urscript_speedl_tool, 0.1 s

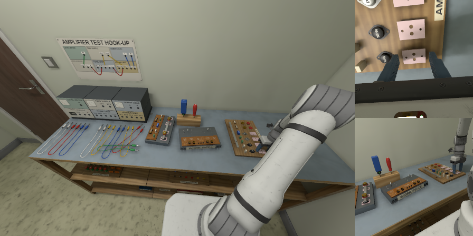R 556 678 417, 0 100 0, 100 0 -8, 56. Base. Camera 717, 0 68 73, 100 0 0

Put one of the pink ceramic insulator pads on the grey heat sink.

speedl(in_tool([0.000, 0.002, 0.005, 0.00, 0.00, 0.00]), a=5)
rq_move(125)
set_base([0.000, 0.000, 0.00])
